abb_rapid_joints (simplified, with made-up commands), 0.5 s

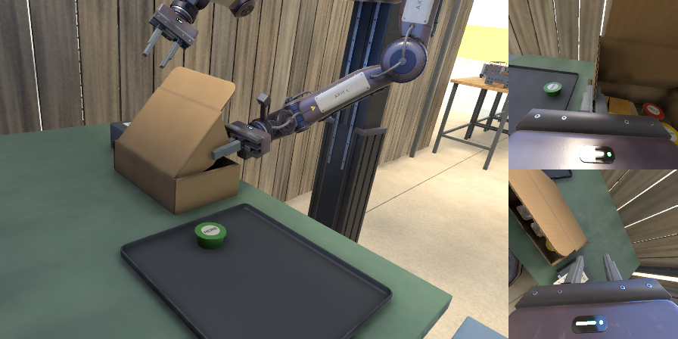R joints -4 47 -15 121 -42 -43 10, 483 -190 274, 61 25 -75, 79 -29 54, 37. L joints -2 4 -61 60 68 2 33, 457 80 116, 97 17 -18, 17 -98 2, 2. Torso joints 946. Base. Camera 866 729 408, -58 -72 -39, -80 58 11
T_ROB_R: MoveAbsJ [-4.1,47.2,-14.8,121.0,-42.4,-42.6,9.9], v10, fine, tool0;
T_ROB_R: g_MoveTo 36.9;
T_ROB_L: MoveAbsJ [-1.9,3.9,-60.5,60.5,68.0,2.0,33.2], v10, fine, tool0;
T_ROB_L: g_MoveTo 2.1;
Set_torso [945.5];
Set_base [0.0,0.0,0.0];

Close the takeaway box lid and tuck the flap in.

T_ROB_R: MoveAbsJ [9.3,38.2,-30.9,121.4,-48.8,-57.0,0.5], v200, fine, tool0;
T_ROB_R: g_MoveTo 29.9;
T_ROB_L: MoveAbsJ [-1.9,4.0,-60.6,60.5,67.7,2.1,33.4], v10, fine, tool0;
T_ROB_L: g_MoveTo 0.0;
Set_base [0.0,-0.1,0.0];
